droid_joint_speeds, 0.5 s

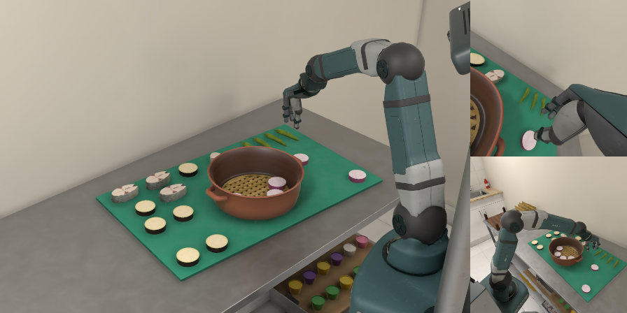R joints 37 18 101 24 0, 535 -338 173, 0 0 -100, 80 -60 0, 33, tips 15 22 126, 23 70 129, 4 70 127. Torso joints 586. Base. Camera -178 1218 1080, 43 -74 -52, -86 -50 0

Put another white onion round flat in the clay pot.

[0.12, 0.32, 0.07, -0.38, 0.01, 0.31, 0.001, -0.005, 0.000, -0.003, 0.007, 0.000, 0.000, 0.010, -0.002, 0.000, 0.000, 0.000, 0.000]
